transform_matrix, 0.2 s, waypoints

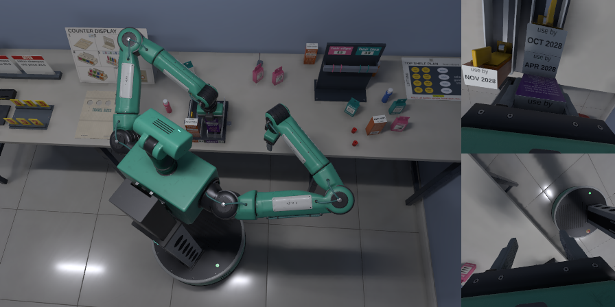R 426 -247 243, -1 0 -100, -100 1 1, 76. L 394 61 170, 0 0 -100, 49 -87 0, 57. Base. Camera -192 -544 1658, 30 27 -91, 56 -83 -6
right matrix: -0.007 -1.000 -0.007 0.426 -1.000 0.007 -0.003 -0.247 0.004 0.007 -1.000 0.243; gripper: 0.076
left matrix: 0.871 0.492 -0.001 0.394 0.492 -0.871 0.000 0.061 -0.001 0.000 -1.000 0.170; gripper: 0.057
base: 0.000 0.000 0.000

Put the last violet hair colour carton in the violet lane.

right matrix: -0.007 -1.000 -0.007 0.426 -1.000 0.007 -0.003 -0.247 0.003 0.007 -1.000 0.243
left matrix: 0.870 0.492 0.005 0.395 0.492 -0.871 0.003 0.062 0.006 0.000 -1.000 0.171; gripper: 0.054
